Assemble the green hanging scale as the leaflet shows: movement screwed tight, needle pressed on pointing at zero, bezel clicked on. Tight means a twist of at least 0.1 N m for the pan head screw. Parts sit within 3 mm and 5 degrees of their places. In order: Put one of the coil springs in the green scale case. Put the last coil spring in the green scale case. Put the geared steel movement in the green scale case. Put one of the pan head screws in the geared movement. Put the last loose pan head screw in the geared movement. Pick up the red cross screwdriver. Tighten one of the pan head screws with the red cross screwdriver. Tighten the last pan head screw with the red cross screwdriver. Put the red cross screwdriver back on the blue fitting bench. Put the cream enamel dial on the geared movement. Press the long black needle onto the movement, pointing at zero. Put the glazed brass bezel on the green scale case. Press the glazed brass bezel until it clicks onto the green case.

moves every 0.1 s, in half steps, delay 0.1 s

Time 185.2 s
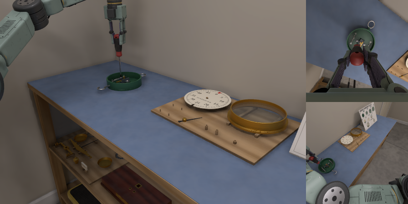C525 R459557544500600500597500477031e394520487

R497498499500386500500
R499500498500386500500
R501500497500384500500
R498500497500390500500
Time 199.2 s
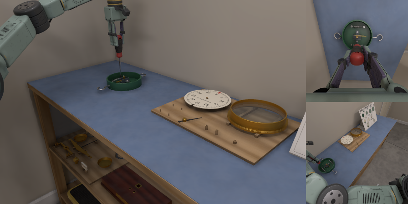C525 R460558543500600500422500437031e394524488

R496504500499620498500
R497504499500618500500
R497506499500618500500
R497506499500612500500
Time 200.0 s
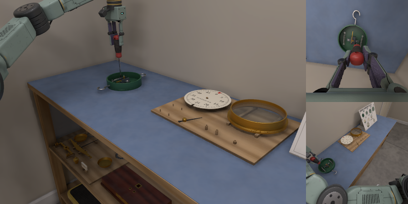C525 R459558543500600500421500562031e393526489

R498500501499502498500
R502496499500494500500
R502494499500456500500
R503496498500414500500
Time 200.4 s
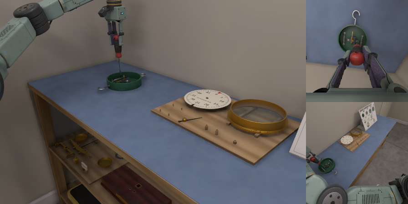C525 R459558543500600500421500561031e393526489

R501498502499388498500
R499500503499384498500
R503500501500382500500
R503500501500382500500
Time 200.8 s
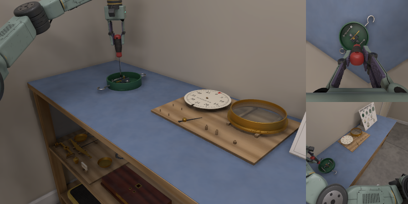C525 R460557543501600500400501497031e393525488

R503500501500386500500
R502498503500384500500
R502498503500384500500
R501500502500386500500
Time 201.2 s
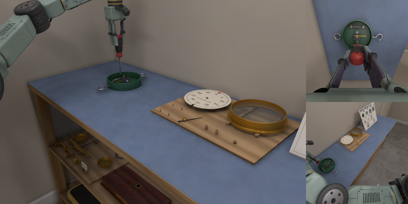C525 R460557543500600500435500424031e394524488

R499502503500386500500
R498500504500384500500
R499500503500382500500
R498498501500382500500
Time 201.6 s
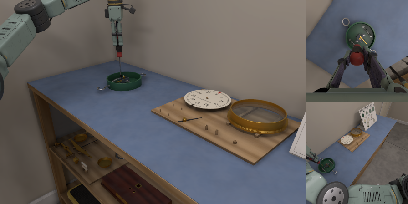C525 R460557544500600500509500400031e395523487

R498498501500384500500
R497500502500386500500
R496500500500382500500
R497500499500382500500
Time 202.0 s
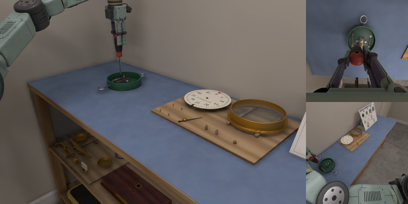C525 R460557544500600500580500439031e395521487

R497500499500386500500
R497500499500384500500
R496498498500382500500
R498498497500384500500
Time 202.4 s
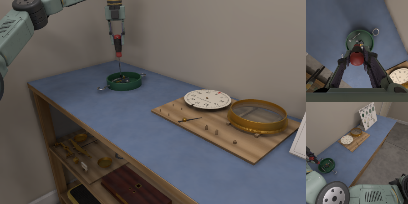C525 R459557544500600500599500517031e393520486

R500500496500382500500
R501502497500392500500
R501504497500432500500
R497506499499478498500
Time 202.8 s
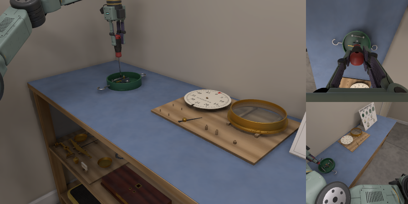C525 R459557544500600501556499583031e392518486

R498506501499540498500
R502504503498588501500
R504504502499612503500
R501504502500616500500
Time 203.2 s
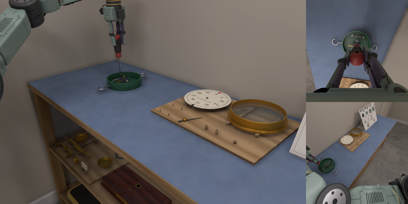C525 R459558544501600500570499572031e392518486

R499506503499618498500
R499506503499618498500
R503504501500616500500
R504504500501620502500
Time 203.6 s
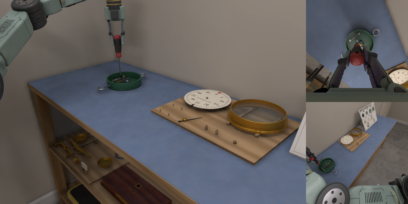C525 R459558544501600500600499500031e393520487

R503504501500618500500
R502506499500618500500
R502506499500618500500
R502506499500618500500
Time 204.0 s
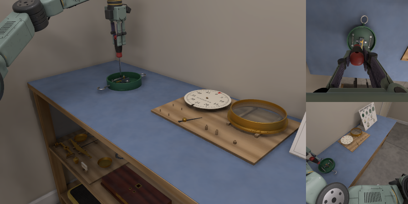C525 R460558544501600500568500426031e393522487

R503506501498620501500
R503504501498618501500
R501504497500616500500
R501506497500618500500
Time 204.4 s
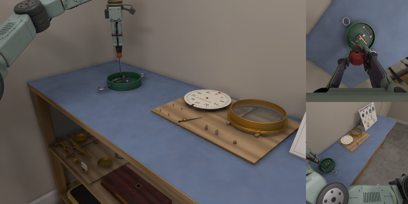C525 R460558544500600500492500400031e394523488

R497506499499618498500
R499506498500620500500
R499506498500616500500
R499506498500616500500
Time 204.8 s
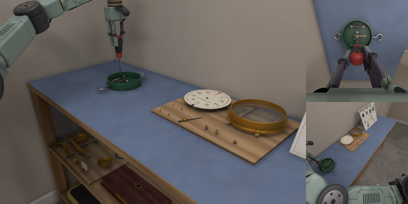C525 R460558543501600500421501438031e393525488

R500504500498620501500
R500506500498618501500
R499506498500618500500
R496506500499612498500
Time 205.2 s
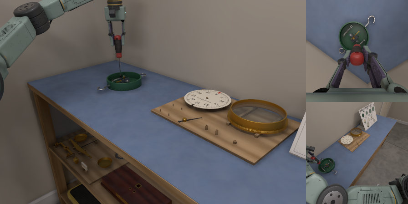C525 R460558543500600500401500514031e393525489

R499506503497574499500
hold
hold
hold
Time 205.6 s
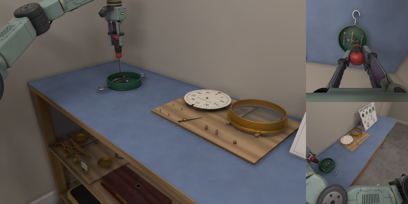C525 R459558543500600500422500562031e393526489

R498500501499502498500
R500496500499494498500
R500494500499460498500
R503496498500422500500
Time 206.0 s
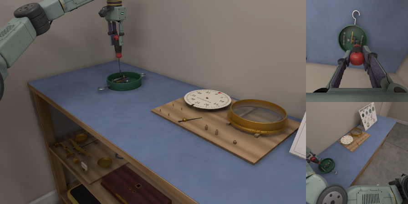C525 R459558543500600500421500561031e393526489

R502500499500400500500
R503500501500394500500
R503500501500394500500
R503500501500394500500
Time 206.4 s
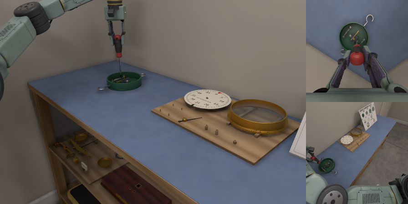C525 R460557543500600500400500503031e393525488

R501500502500396500500
R498500504499396498500
R502498503500396500500
R501498502500394500500
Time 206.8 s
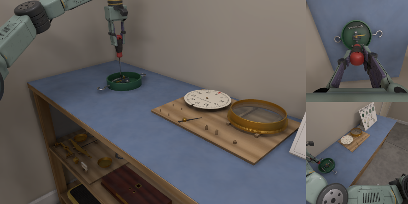C525 R460558543500600500424500435031e394524488

R501500502500396500500
R498502504500394500500
R499500503500396500500
R498500501500396500500
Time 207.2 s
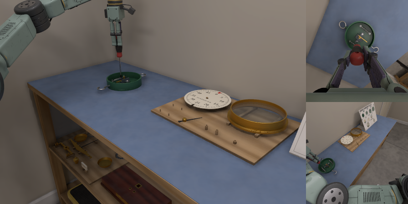C525 R460558544500600500489500401031e394523488

R498500501500396500500
R498500501500396500500
R498498501500396500500
R498500501500400500500
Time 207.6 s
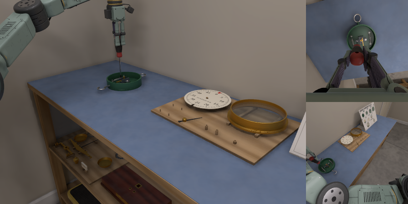C525 R460558544500600500559500419031e394522487

R498504501500436500500
R498508501500482500500
R500506500500540500500
R502506499500588500500
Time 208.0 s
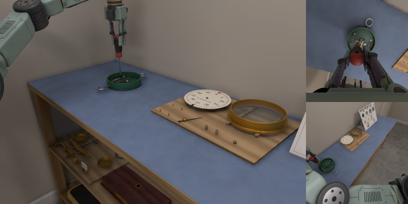C525 R460558544500600500588500453031e394521487

R502506499500610500500
R502506499500616500500
R502506499500618500500
R502506499500620500500
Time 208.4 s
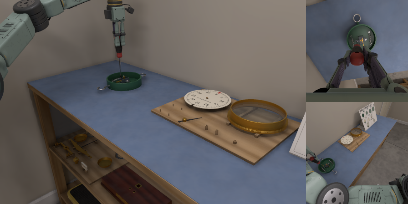C525 R460558544501600500540500408031e394523488

R502506499500618500500
R502506499500620500500
R502506499500618500500
R499506498500616500500
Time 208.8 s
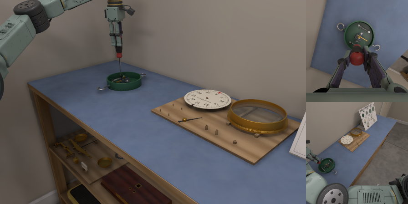C525 R460558543500600500459500409031e394524488

R499506498500620500500
R499506498500612500500
R500506500500572500500
hold
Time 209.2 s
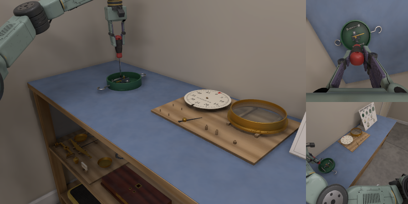C525 R460558543500600500406500465031e393525488

hold
hold
R502494499500496500500
R500480500499486498500
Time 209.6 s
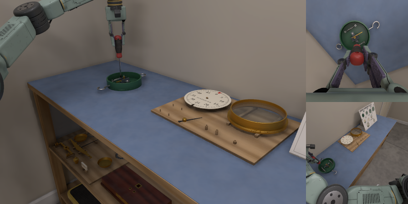C525 R460558543500600500403500477031e393525489

R500454493496470498500
R496434479492460495500
R493430445482464490500
R489436417469472484500
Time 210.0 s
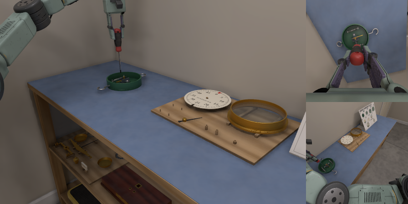C525 R460549540503600497410501457031e395521487

R486446397461478480500
R486464393458480479500
R489494398458482482500e417530508
R488520400459484484500e414536507
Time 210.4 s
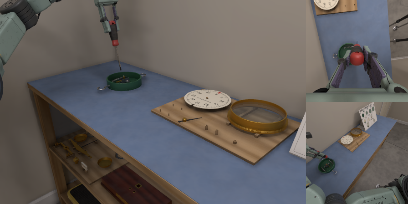C525 R457539520518595474418500442031e383521488

R488550408461486484500e414556510
R494570413464488488500e420574509
R495586418464490488500
R495592415466490488500
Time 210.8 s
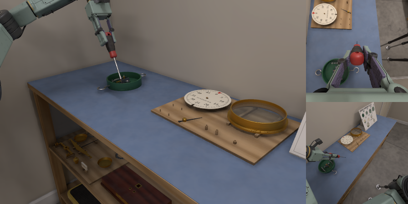C525 R456550501530583454424492435031e366531489

R497590426470492491500
R496584438476494492500
R500576462483496496500
R500568481492498498508
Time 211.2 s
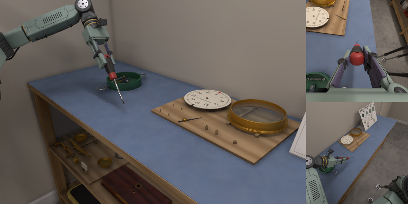C525 R455568487538571441427484433031e354550489

R493564500
R481562512e474532488
R470560519
R465562520
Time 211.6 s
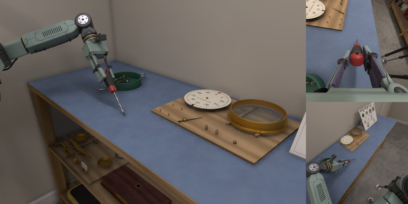C525 R453581488539570440427483433032e350559487

R465566520
R469568515
R473564510
R475558506
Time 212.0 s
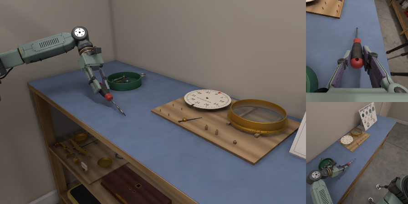C525 R446594491539569440427483433032e345566484

R482544505
R489528502
R496514500
hold
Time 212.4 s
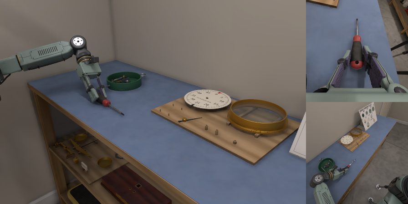C525 R443602492539570440427483433032e342571482

hold
R500502500500500500514
R500502500500500500507
hold
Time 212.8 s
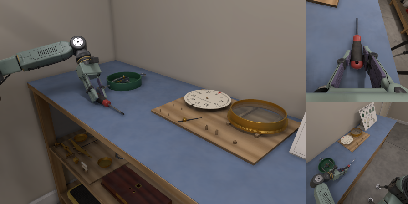C525 R443602492539570440427483433035e342571482

hold
R498486504
R494460509
R506440510506500494500
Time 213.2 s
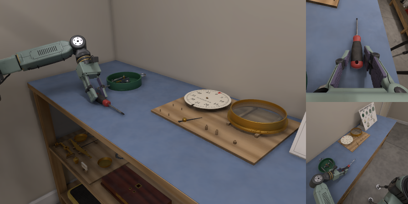C525 R442600492539570440427483433039e342571482

R534436504515504483500
R571448492527508471500
R606468480537510462500e530504514
R626482471544512458473
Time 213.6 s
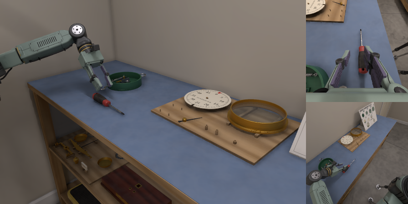C525 R452589492547571448424502435039e344567484

R630488469550512459500
R627492468552512459500
R630494469556512462500
R628500470557512466500
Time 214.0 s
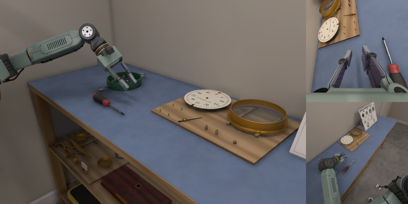C525 R478587486563571467425544451024e353569487

R633504470559510467500
R628508470560510471500
R619508471558508475500
R596506476549506480500
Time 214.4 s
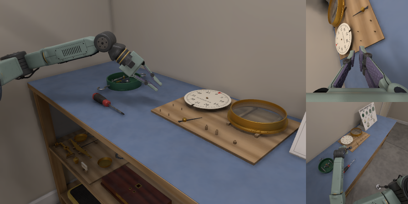C525 R504587480575565490434573481012e368568492

R565504482535504487500
R535502492519500493500
hold
R504502500502500499500
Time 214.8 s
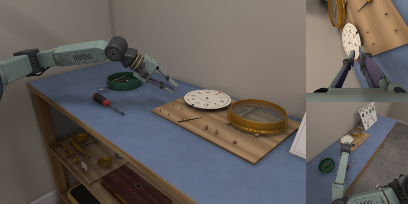C525 R516588477580560501440580499012e379565493

hold
R500500500
R501504502500500496500
R505512504501502490500
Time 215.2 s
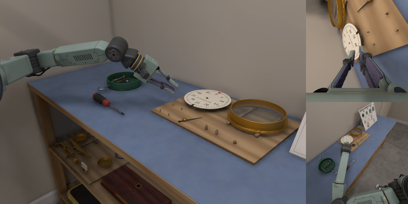C525 R516588477580560501440580499012e379565493

R513528509499506479500
R522542512498508468500
R526546512499508465500
R526540507501506471500
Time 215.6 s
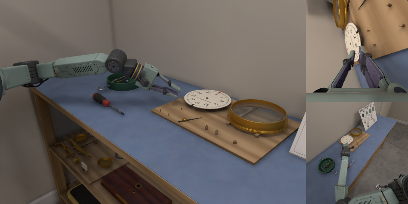C525 R519594479589546497454589501012e376576491

R524526504501504483500
R522516500500502493500
R519508500
R514504500
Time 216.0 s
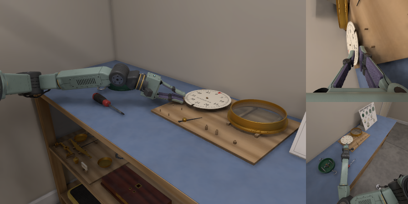C525 R524599479593536495464593502012e377586488

R510498501500500493500
R511492498500500481500
R509490499499500479500
R507492500499500487500
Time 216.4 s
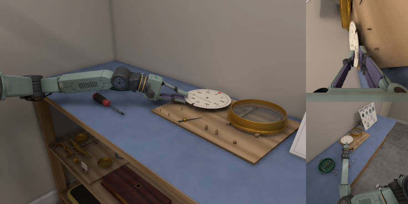C525 R527599479596529495472596502012e378589487

R504496502500500493488
hold
R500500500
hold
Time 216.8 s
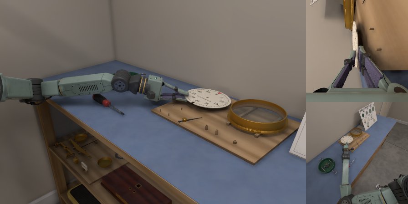C525 R527598479597524495476597502004e378592486

hold
hold
hold
hold
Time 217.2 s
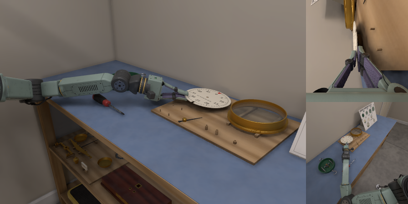C525 R527598479597524495476597502003e378593486

Re499486506
Re499458517
Re497436525
Re500430526
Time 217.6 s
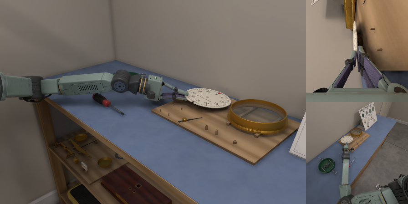C525 R528598479597523495477597502003e378590487

Re503440519
Re504444517
Re504450514
Re504462509
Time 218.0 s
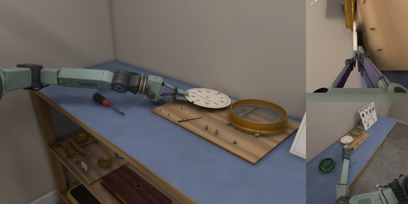C525 R527598479597523495477597502003e378578491

Re503478505
Re502486503
hold
hold
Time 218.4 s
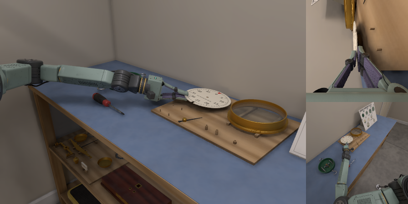C525 R527598479597523495477597502003e378574492

R500498500500500500500
R500484500498500494500
R500468500500500488500
R500446500500500488500e491522494
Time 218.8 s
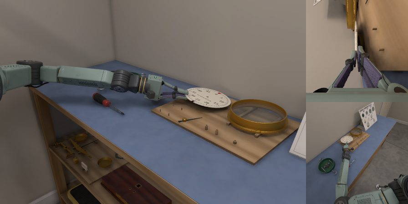C525 R528596479598520495480598501002e378575491

R497432502499500491500
R480430513
R459442529
R431464549500498500500
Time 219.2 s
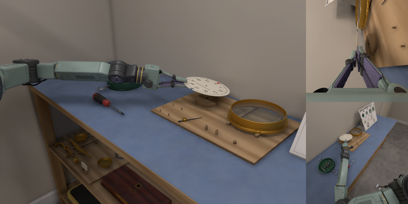C525 R525584481599516495484599501002e375574492

R408486564
R394498572500498500500
R389500578
R393500574501498502500
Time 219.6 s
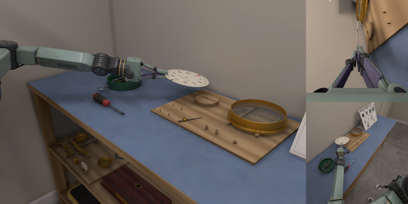C525 R506580494599517496484599501002e359556491

R390502577e440402465
R394502575499498503500e450418463
R390502577
R392500576
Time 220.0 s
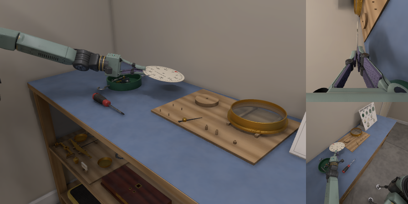C525 R484581509598518497482598501002e346536484

R390500577500498500500e463464469
R390502577501496502500e466476472
R393502574e473482477
R392502576499498503500e481484481
